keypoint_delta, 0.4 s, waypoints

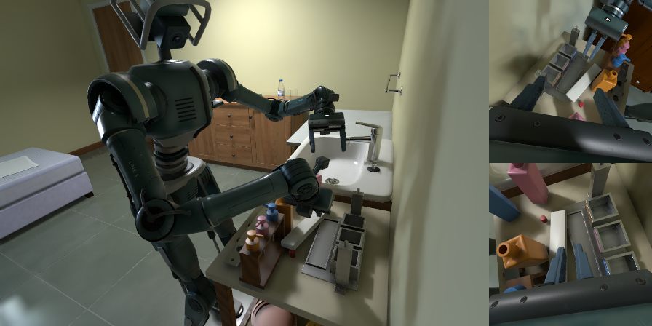R 157 423 576, 31 80 51, 85 -1 -52, 16. L 240 315 755, -11 62 -78, -99 2 16, 81. Base. Camera 546, -3 42 91, 100 8 0

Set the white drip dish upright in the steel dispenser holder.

R426430404537440549548440534 L468593409493542579430534527 B500500500
